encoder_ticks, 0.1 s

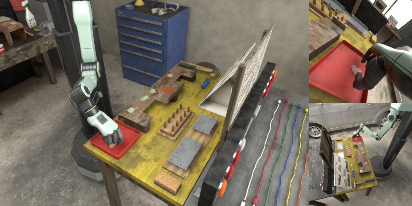R joints 30 11 98 27 -84 -47, 579 -164 835, 0 0 -100, 94 34 0, 25, tips 22 25 129, 22 87 131, 8 52 89, -14 48 80. Torso joints 665. Base. Camera 1271 -412 1628, -63 46 -63, 59 80 -1
2388,2175,3164,2360,1089,1519,25,22,25,129,22,87,131,8,52,89,-14,48,80,665,0,0,2048

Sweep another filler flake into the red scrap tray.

2383,2193,3225,2356,1020,1559,26,22,24,128,22,87,131,8,52,90,-14,48,79,665,0,0,2048
